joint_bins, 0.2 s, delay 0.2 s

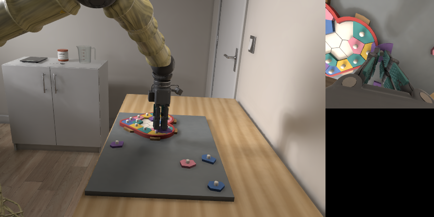R joints 126 46 34 105 -71 -59 -115, 726 -335 885, 0 0 -100, -40 -92 1, 12. Torso joints 615. Base. Camera 164 -1203 1310, 52 79 -33, 84 -54 4

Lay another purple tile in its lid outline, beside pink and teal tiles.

121 116 133 119 134 129 131 0 128 128 128 128
